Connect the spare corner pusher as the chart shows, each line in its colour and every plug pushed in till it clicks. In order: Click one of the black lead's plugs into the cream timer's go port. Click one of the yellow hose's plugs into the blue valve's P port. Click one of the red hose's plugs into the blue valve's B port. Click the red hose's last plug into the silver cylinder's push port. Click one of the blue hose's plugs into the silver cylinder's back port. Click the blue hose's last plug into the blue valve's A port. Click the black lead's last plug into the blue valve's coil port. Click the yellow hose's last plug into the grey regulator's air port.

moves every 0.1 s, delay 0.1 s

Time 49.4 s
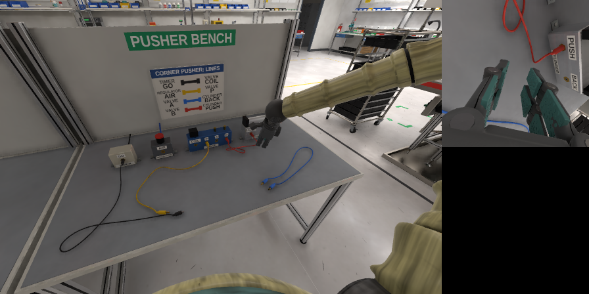C539 R553624412500591541529460587031e627503323

R504505458493468485500e507494485
R504507461487469487500e509501490
R503509465481471491500e522522498
R503510469478474494500e522530505
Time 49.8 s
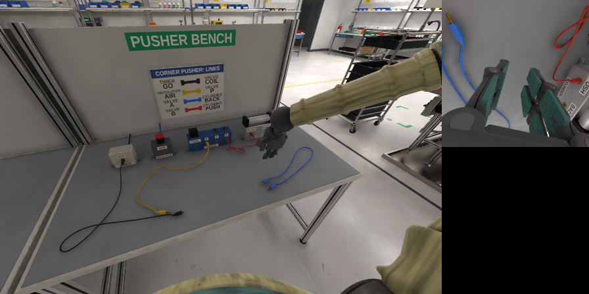C539 R554625394500595532475469592031e632501316

R504514472479478496500e513524509
R502516474483484498500e506517509
R499515481489491499500e502511509
R500514490495496500500
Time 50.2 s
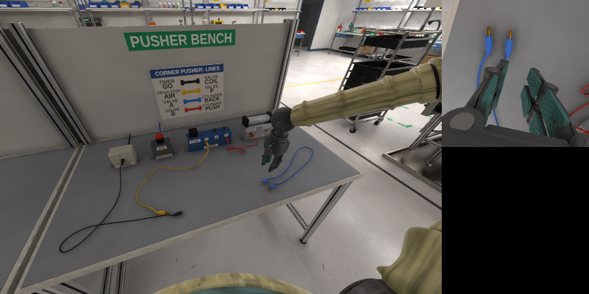C539 R555631380500600504444496583031e639511318

R501510496
hold
hold
hold
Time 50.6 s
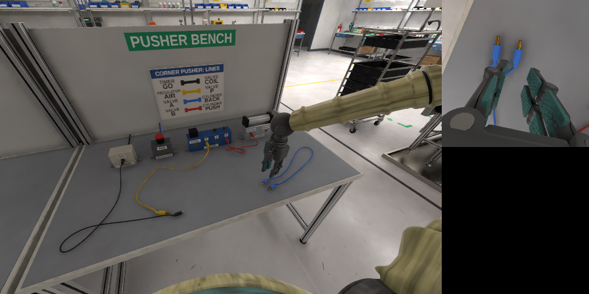C539 R555636378500600500441500581031e639514320

R498508497
R497517494
R496520495
R497519497e495506510
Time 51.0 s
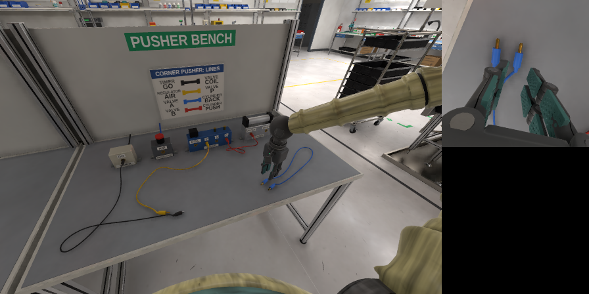C539 R555639377500600500441500581031e638514322

R499517498e497506508
R500513500e498505506
R499507500e498503504
Re499501502
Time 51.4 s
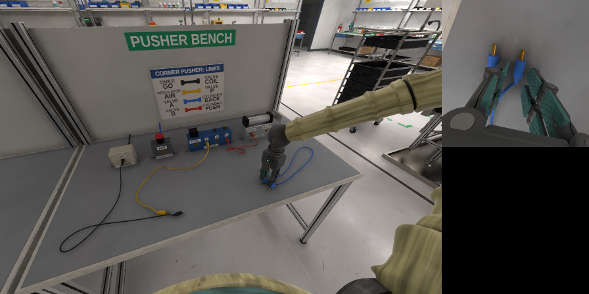C539 R554647376500600500441500581031e636516325

hold
hold
R500500500500500500469
hold
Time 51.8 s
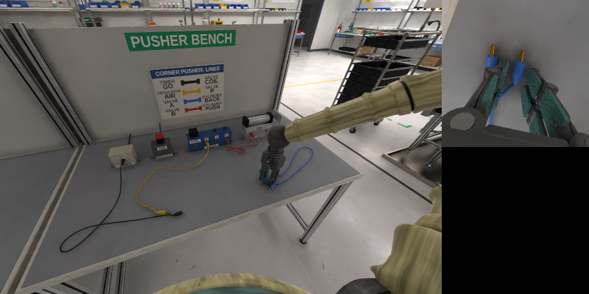C539 R554647376500600500441500581031e636516326

hold
hold
hold
hold
